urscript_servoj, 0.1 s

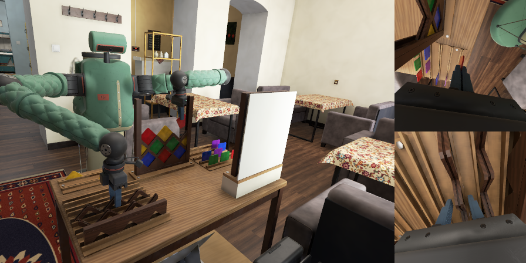R joints 98 27 -111 74 -79 75 126, 946 -141 44, 0 0 -100, 99 16 0, 36. L joints 113 61 -102 129 -79 98 165, 580 289 225, -2 14 -99, -99 -16 0, 2. Torso joints 523. Base. Camera 1700 -283 554, -81 50 -31, 50 86 8
servoj([1.7070, 0.4690, -1.9399, 1.2952, -1.3710, 1.3053, 2.1936]) # right
rq_move(171) # right
servoj([1.9666, 1.0717, -1.7783, 2.2513, -1.3825, 1.7049, 2.8870]) # left
rq_move(251) # left
set_torso([0.523])
set_base([0.000, 0.000, 0.0000])

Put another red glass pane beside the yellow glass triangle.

servoj([1.7076, 0.4693, -1.9400, 1.2967, -1.3715, 1.3049, 2.1947]) # right
servoj([2.0012, 0.9191, -1.8011, 2.1978, -1.3403, 1.7545, 2.9688]) # left
rq_move(255) # left
set_base([0.000, 0.000, 0.0001])
